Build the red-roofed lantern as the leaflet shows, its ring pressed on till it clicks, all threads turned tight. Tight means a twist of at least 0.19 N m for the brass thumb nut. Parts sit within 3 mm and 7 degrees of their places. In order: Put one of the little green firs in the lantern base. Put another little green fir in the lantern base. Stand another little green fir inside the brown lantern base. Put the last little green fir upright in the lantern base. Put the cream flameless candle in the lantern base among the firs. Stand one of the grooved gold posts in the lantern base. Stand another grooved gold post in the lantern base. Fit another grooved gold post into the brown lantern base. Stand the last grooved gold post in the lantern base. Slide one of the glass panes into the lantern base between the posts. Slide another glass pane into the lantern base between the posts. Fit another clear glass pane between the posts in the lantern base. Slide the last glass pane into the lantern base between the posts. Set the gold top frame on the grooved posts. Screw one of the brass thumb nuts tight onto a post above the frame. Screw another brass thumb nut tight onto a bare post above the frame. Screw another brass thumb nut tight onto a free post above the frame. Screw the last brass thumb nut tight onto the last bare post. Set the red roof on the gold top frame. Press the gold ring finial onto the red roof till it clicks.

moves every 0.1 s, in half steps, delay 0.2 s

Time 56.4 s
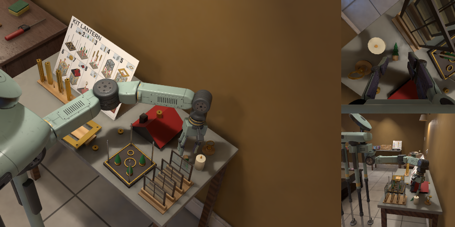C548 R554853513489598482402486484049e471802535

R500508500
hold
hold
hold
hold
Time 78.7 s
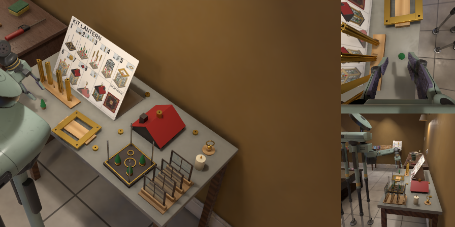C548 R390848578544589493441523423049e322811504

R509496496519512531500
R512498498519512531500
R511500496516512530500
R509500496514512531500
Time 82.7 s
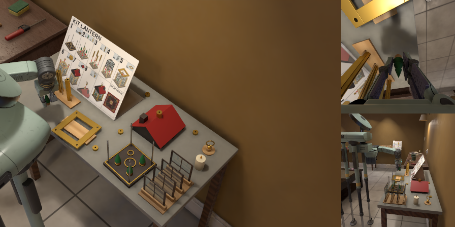C548 R405851570487597521414500448024e332787518

R589412448497514499500
R593414447500514500500
R600426442500516500500e577470560
R607440439499518498500e589482569
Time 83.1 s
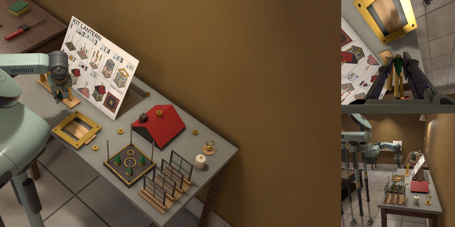C548 R423833559489597522410500457024e341776526

R612462435497520499500e601476566
R618476433498520501500e618482572
R619492430500518500500e629488568
R618500433499518498500e637498561
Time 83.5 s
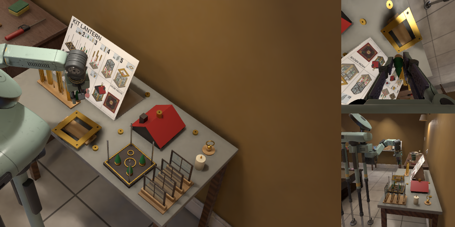C548 R444820547492597524405500469024e359769538

R619502430499520498500e644500550
R617502431497520499500e644502534
R617506431499520498500e652516527
R612516435499518498500e641518514
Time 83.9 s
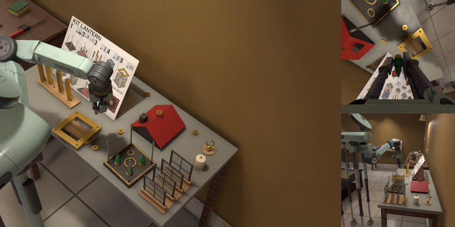C548 R468819533495597524402499482024e387767550

R593542447499516498500
R570568460499512498500
R542600475
R520620490499504498500
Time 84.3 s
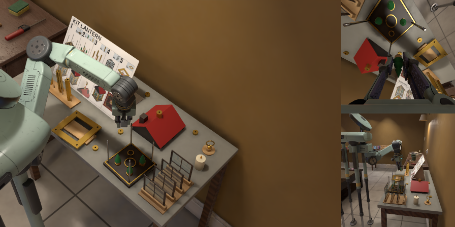C548 R490823519497597524400499494024e416769553

R506624498
R501606502
R500576500
R500550500
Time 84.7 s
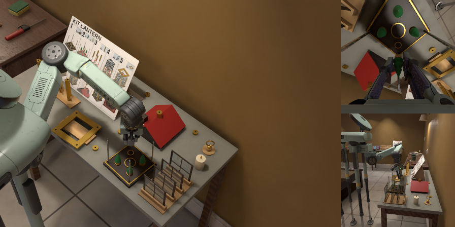C548 R496845516498597524400499498024e425777555

R500522500
R498508501
hold
hold
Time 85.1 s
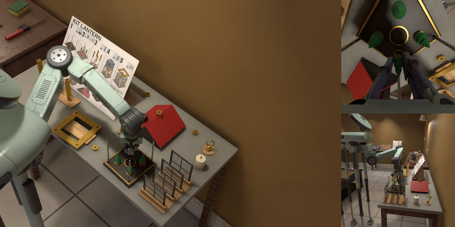C548 R496857516499597524400499498024e427783556

hold
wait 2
R501514502501500502500
R499526503
R501528502501498502500
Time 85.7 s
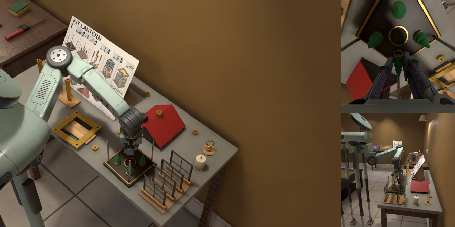C548 R496857516499597524400499498024e427783557

R500520500
R499512498
hold
hold
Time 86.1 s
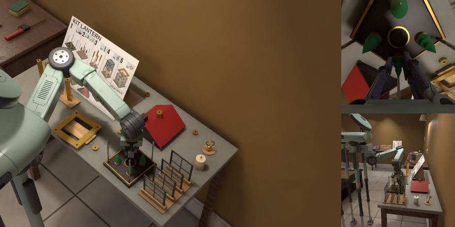C548 R496861516497597525400498497024e429785557

hold
R500500500500500500511
hold
hold
hold
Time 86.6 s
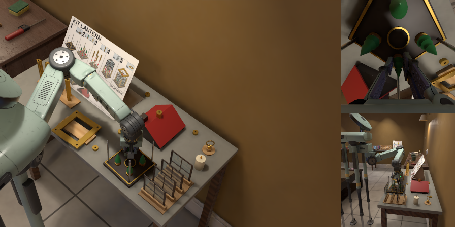C548 R496862516498597525400498497024e429785557

hold
hold
hold
hold
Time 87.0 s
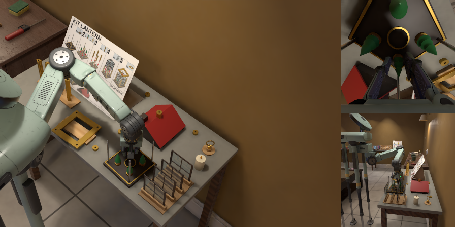C548 R496862516498597525400498497035e429785557

R500480500
R500454500
R501418502
R501390502
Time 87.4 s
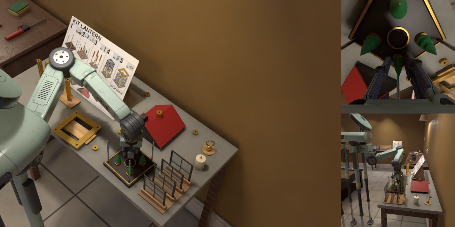C548 R496861516498597525400498497035e428784557

R502370499
R504368499
R520380497498498501500
R541400495496496500529
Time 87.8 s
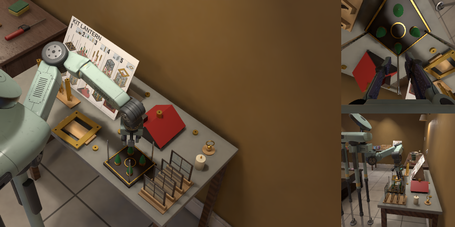C548 R496840516498597525400499497035e424775554

R574430491493492498500
R602454486492488497500
R622482483490486495500
R631498484488484496500
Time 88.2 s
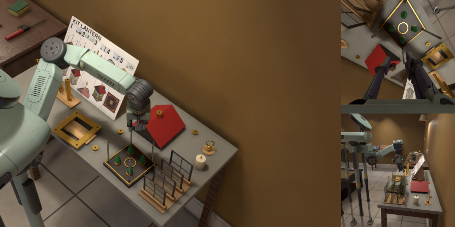C548 R504819515498598522400499494041e429767549

R633516483487484494500
R633532483487484494500
R628550483490484495500
R618566484490486495500
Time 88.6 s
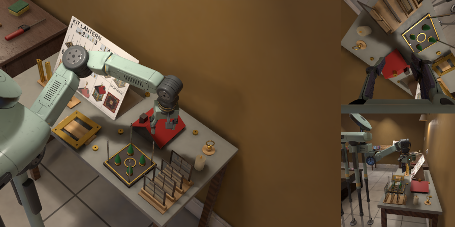C548 R529817511498599513401500484064e449769541

R612580485490488495500
R601586489492488495500
R584578489494490496500
R567568491495492498500
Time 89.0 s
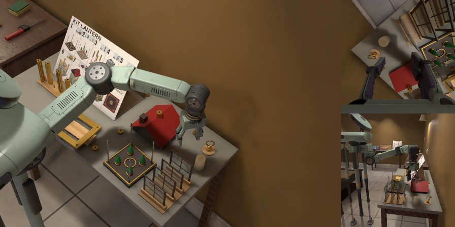C548 R554829508499600504403500474064e469780531

R541554495
R517540500
R504524500
hold
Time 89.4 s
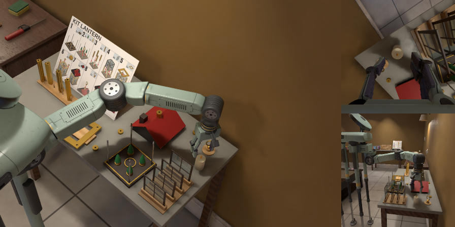C548 R567842506499600500405499469064e479789522

hold
hold
hold
hold
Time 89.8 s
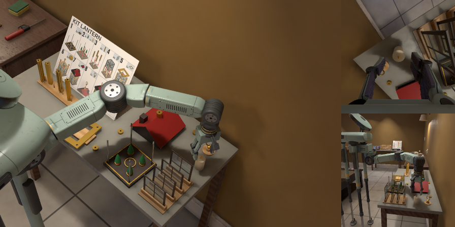C548 R568845506500600500405500469064e479791523

hold
R497518503500498500488
R495536504
R496552506498498501500
R499554503
R498546501
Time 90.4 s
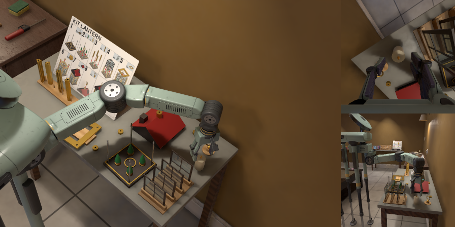C548 R567849506500600500405500468061e479792524

R499530498
R500514500
hold
hold
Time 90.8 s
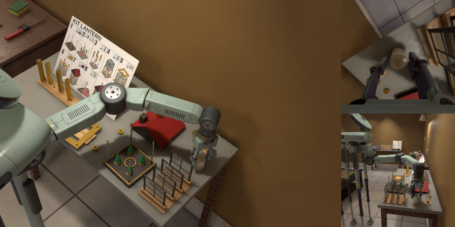C548 R567858507500600500406500467052e479796526

R500498500502500499484
hold
R500500500
hold
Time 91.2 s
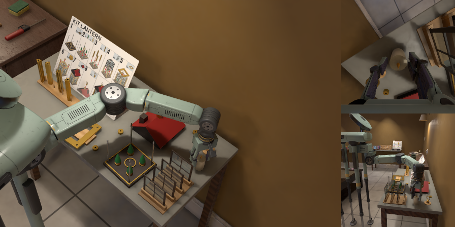C548 R567858507500600500406500467052e479797526

hold
hold
hold
hold
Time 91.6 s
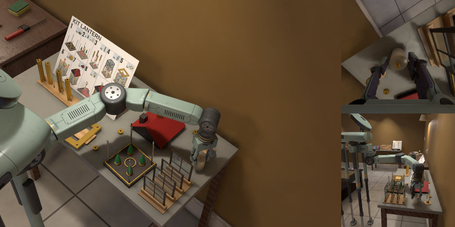C548 R567858507500600500406500467046e479797526

hold
hold
R500482500
R499458498
R493420498499498498500
